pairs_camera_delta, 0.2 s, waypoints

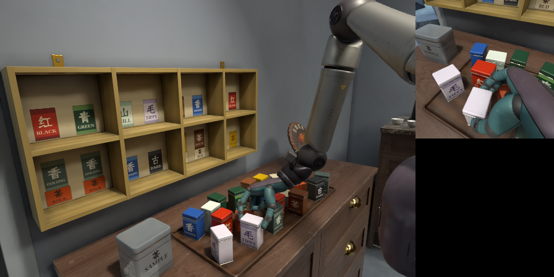R 123 223 671, -31 91 -29, -82 -10 57, 48, tips 15 15 124, 24 77 125, 6 77 125, -10 40 64, -21 39 58. Base. Camera 1241, -4 -97 -22

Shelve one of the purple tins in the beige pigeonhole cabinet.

position x=+0 y=+0 z=+0 grip=-15 thumb thumb_x=+1 thumb_y=+16 thumb_z=-3 index index_x=-1 index_y=-9 index_z=-1 middle middle_x=+0 middle_y=-9 middle_z=-2 ring ring_x=+0 ring_y=+0 ring_z=-3 little little_x=+1 little_y=+0 little_z=-3 | base forward=+0 left=+0 turn_left=+0.0
